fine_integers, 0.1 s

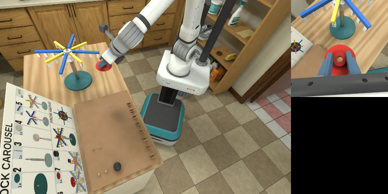R 416 -349 1130, -7 -61 -79, -99 12 -1, 29. Base. Camera 892 -51 1605, -60 -10 -80, -28 96 9
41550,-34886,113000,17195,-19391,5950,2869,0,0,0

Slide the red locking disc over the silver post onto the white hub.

40847,-39807,115791,16195,-19965,5672,12,30,0,0
